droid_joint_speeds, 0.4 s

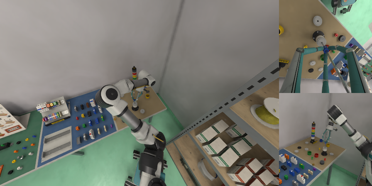R joints 140 7 88 123 59 85 9, 312 -545 171, 23 24 -94, 65 69 33, 16, tips 0 -13 199, 13 8 199, -13 8 199. Torso joints 233. Base. Head -74 53. Camera 130 -80 948, 17 -58 -80, -96 -28 0

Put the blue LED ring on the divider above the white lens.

[-0.07, 0.08, 0.17, 0.08, 0.16, -0.15, -0.10, 0.99, 0.000, 0.000, 0.000, 0.000, 0.000, 0.000, 0.000, 0.000, 0.000, 0.000, 0.000, 0.000, 0.000, 0.00, 0.00]
